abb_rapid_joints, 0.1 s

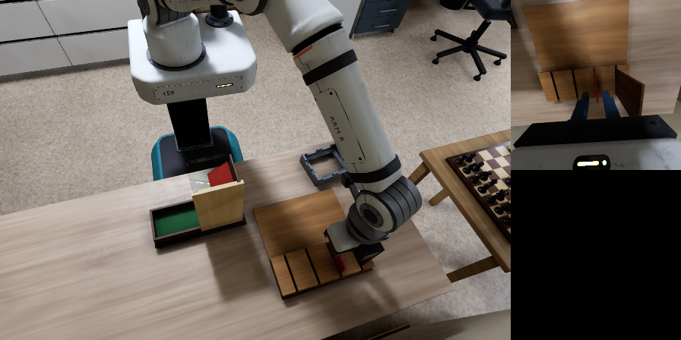R joints -22 57 69 1 53 19, 683 262 104, -1 2 -100, -4 100 2, 26. Torso joints 515. Base. Camera 818 1 709, -51 18 -84, 26 97 5
MoveAbsJ [-22.5,57.3,69.4,1.2,53.4,19.5], vmax, fine, tool0;
g_MoveTo 25.9;
Set_torso [514.9];
Set_base [0.0,0.0,0.0];

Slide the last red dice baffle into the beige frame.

MoveAbsJ [-22.5,59.2,69.1,1.3,51.7,19.4], vmax, fine, tool0;
Set_base [0.2,0.0,0.0];
